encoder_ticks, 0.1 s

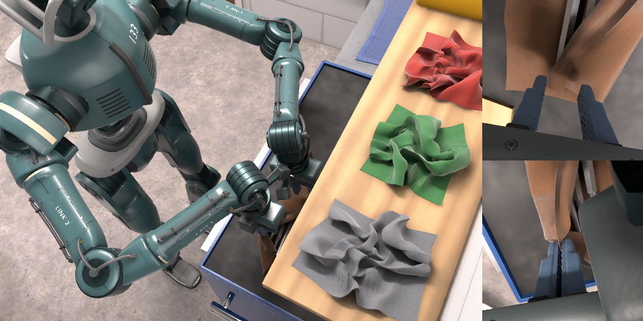R joints 74 28 -72 93 73 -99 -29, 494 -108 474, 7 -1 -100, 100 0 7, 2. L joints 71 14 -74 83 59 -93 -27, 531 28 441, 21 1 -98, -98 0 -21, 34. Torso joints 498. Base. Camera 736 -403 1417, -34 39 -86, 86 49 -12
2889,2367,1231,3110,2875,917,1719,2,2855,2211,1210,2987,2719,987,1738,34,498,0,0,2048

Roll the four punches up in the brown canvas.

2893,2369,1221,3123,2901,911,1738,0,2855,2211,1210,2987,2718,987,1738,34,499,0,0,2048
